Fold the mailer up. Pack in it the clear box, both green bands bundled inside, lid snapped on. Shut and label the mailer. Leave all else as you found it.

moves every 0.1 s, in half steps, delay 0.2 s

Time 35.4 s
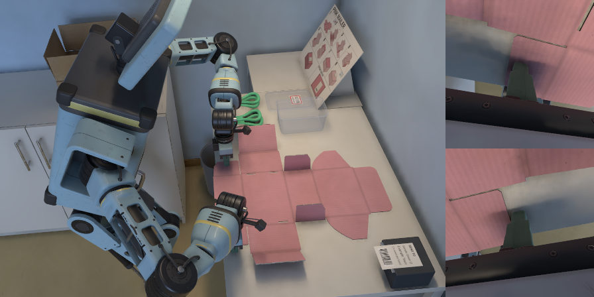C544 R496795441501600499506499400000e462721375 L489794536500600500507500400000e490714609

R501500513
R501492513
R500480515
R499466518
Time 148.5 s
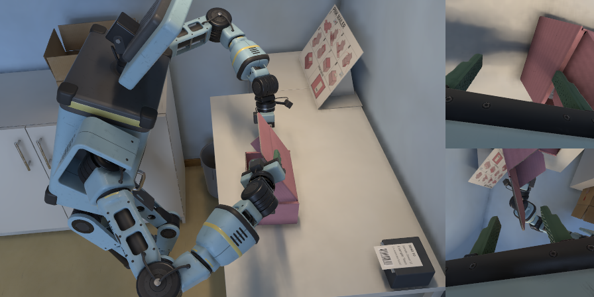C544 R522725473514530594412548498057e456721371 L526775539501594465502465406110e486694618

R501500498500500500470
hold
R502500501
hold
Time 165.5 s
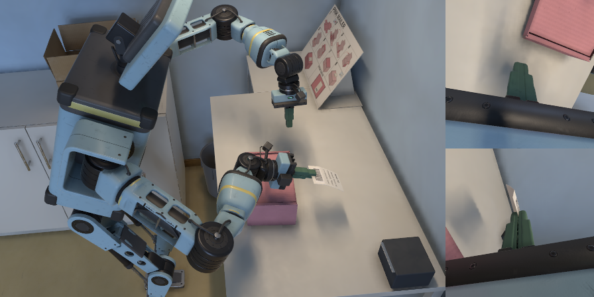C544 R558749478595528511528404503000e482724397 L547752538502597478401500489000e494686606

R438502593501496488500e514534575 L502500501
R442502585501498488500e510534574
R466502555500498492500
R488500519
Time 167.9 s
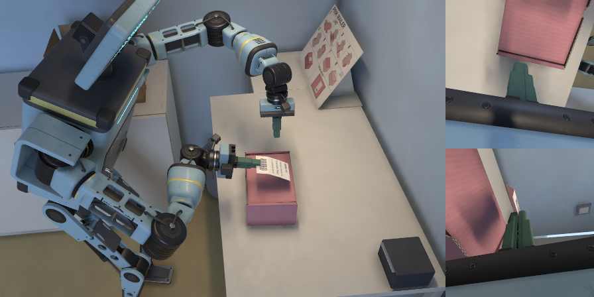C544 R519749489599515499515401500000e451734414 L534752525499597478400500501000e487687598

R488556497e487518502 L506502408e517500420
R492538500 L504502412500498500500e513500418
R496526501 L504504412e510506415
R496514501 L503520416e504516420
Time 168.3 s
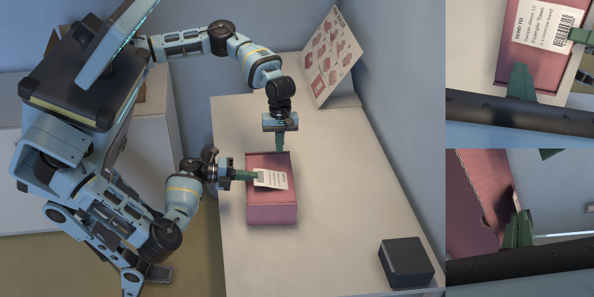C544 R516764489599515499515401500000e447741415 L535753505499598478400500501000e491688583

R498504499 L503534426e501522425
L502560455e500534450
L501574482e499540475
L501566498
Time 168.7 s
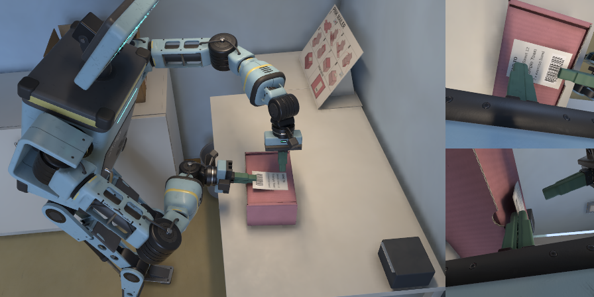C544 R516766489599515499515401500000e447742415 L535758488499598478400500501000e493691565

L502536501
L500518500
hold
L500508500
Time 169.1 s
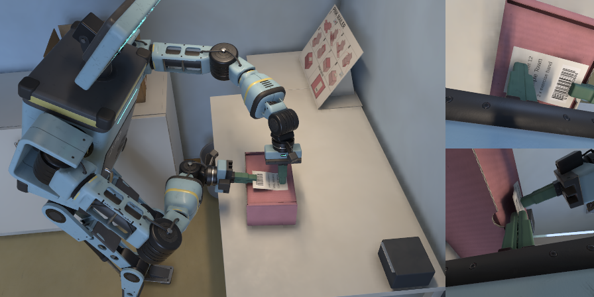C544 R516766489599515499515401500000e447742415 L535769488500597478400500500000e492698561

hold
hold
R500500500502498501510
R500500500502498501509
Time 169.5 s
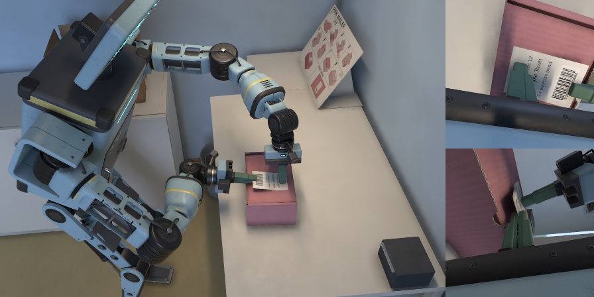C544 R516766489599515499515401500000e447742415 L535769488500597478400500500000e492698561

R500500500500500500500
hold
R498500499500500500505
R496496499 L500510500
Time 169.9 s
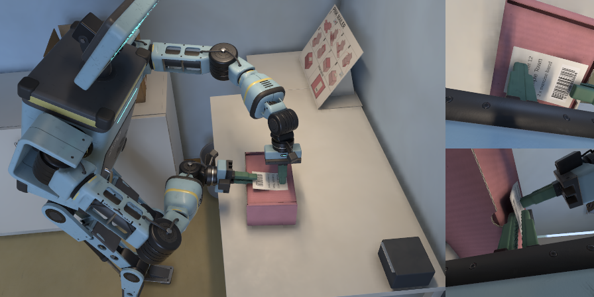C544 R516766489599515500515401500008e447742415 L535769488500597478400500500000e492698561

R487496501
R477496500
R465494498 L498502499
R452494499 L492488500
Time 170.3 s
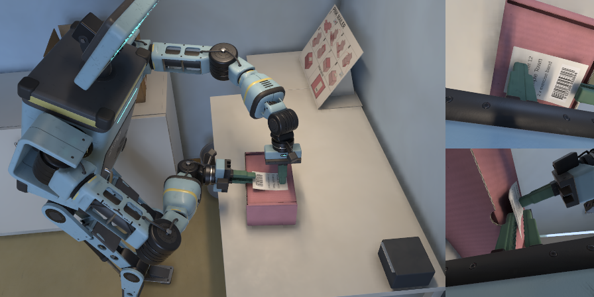C544 R514765489599515500515401500013e447742415 L535769488500597478400500500000e492698561

R442488500e490506493 L475480499
R435478500e491504493 L454484499
R448480500 L454504501
R475492499 L471524500
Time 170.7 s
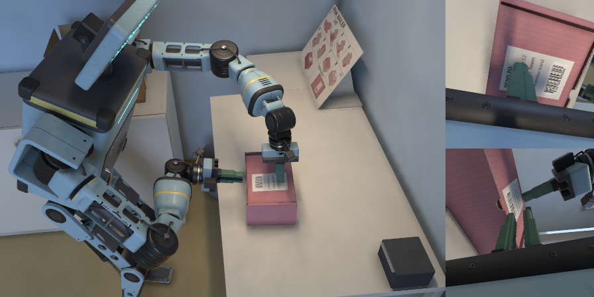C544 R501762489599515500515401500013e444744412 L530766487500598478400500500000e493695564

R496498499 L492528500
L498516499
L496502501
L487488501
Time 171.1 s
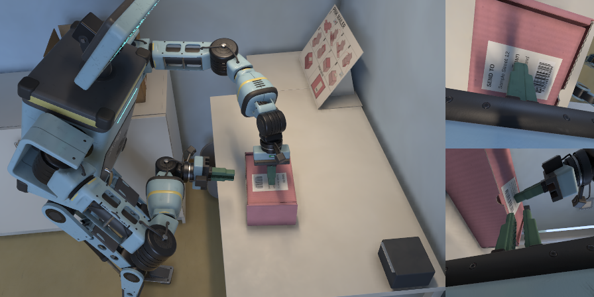C544 R498761489599515500515401500013e443744412 L527769487500597478400500500000e493696566

L471480500e501478513
L454484499e499474518
L454504499
L473524499
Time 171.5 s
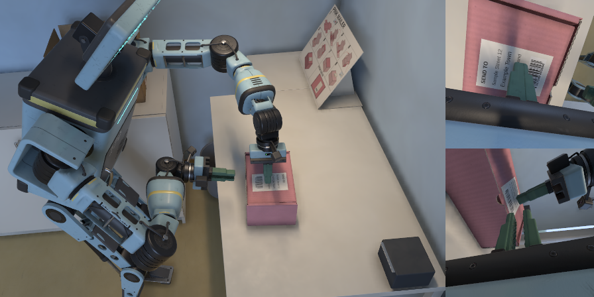C544 R498761489599515500515401500013e443744412 L522767487500598478400500500000e493694568

L490528499
L498516499
hold
hold
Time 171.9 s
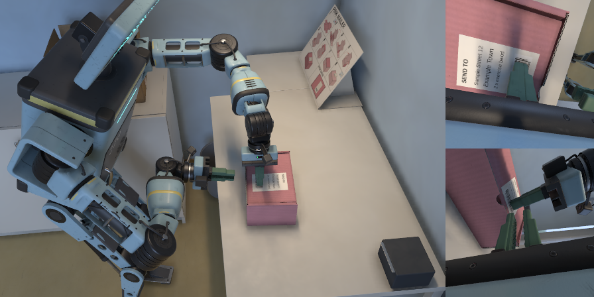C544 R498761489599515500515401500013e443744412 L517769487500597478400500500000e493694569

hold
R496486484500500500540 L499472504500500500540
R491470466500500500540 L498436514500500500540
R487462459500500500540 L500424537500500500540
R486466461500500500540 L496444563499500502540e492460564
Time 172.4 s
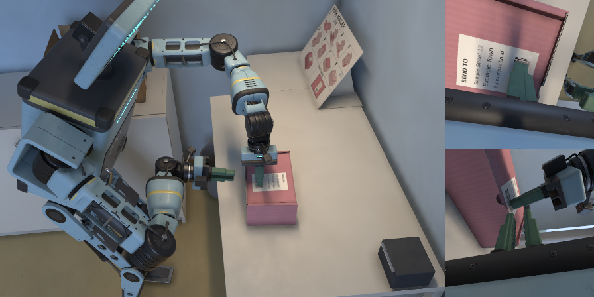C544 R497759487599515500515401500028e442743409 L517766488500597478400500500006e493691572

R488466461500500500540 L498458579500500500540
R489464459500500500540e493472459 L499462583500500500540
R489466459500500500531 L497466584500500500540
R490468462 L498468580500500500539
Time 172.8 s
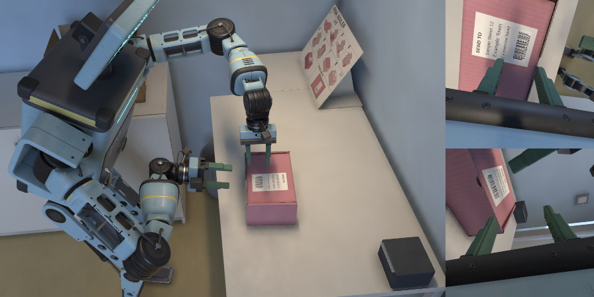C544 R495752479599516500516401500079e440739402 L517755500500597478400500500057e491685583

R494480477 L498480549
L499494516
R501500498
hold
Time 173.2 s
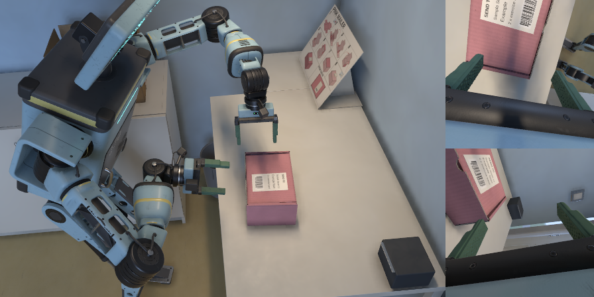C544 R493746472599516500516401500110e438734394 L516748515501597477400501500110e487683598

hold
hold
hold
hold
R499500502
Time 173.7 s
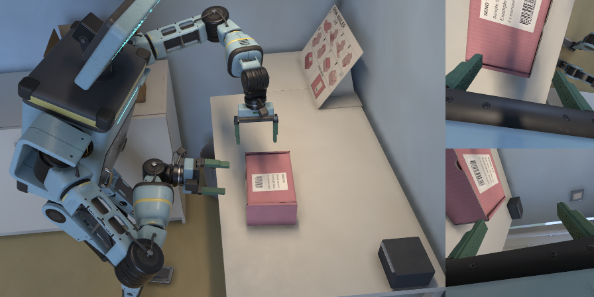C544 R493746472599516500516401500110e438734394 L516748515500597477400500500110e487683598

hold
hold
hold
hold
hold
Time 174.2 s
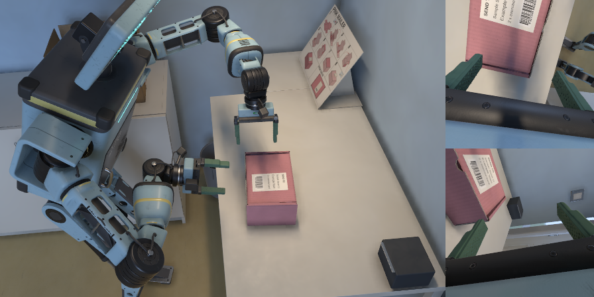C544 R493746472599516500516401500110e438735395 L516748515500597477400500500110e487683598

hold
hold
hold
hold
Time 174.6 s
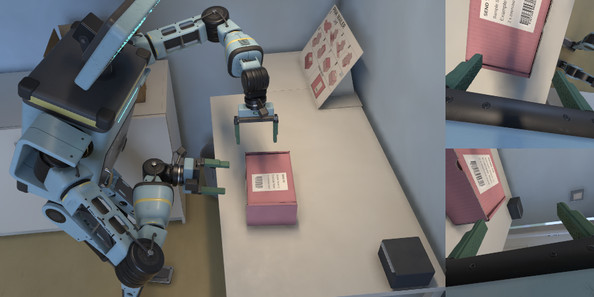C544 R493746472599516500516401500110e438735395 L516748515500597477400500500110e487683598

hold
